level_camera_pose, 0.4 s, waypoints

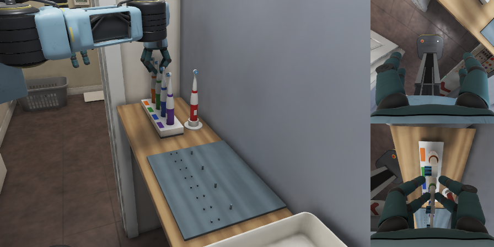R -103 309 983, 1 100 -1, 91 0 40, 23, tips 19 -20 131, 19 20 131, -19 11 128, -19 -10 128. L -347 217 788, 0 100 0, 83 0 -56, 112, tips 19 66 131, 19 -66 131, -19 -66 131, -19 66 131. Base. Camera 494, 1 48 88, 100 -2 0
R474577496501600499591500540023t500500500i500500500m500500500r500500500 L413554447500600500583500444112t500500500i500500500m500500500r500500500 B500500500

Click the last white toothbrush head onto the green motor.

R474576496501600499591500540023m500482491r500518491
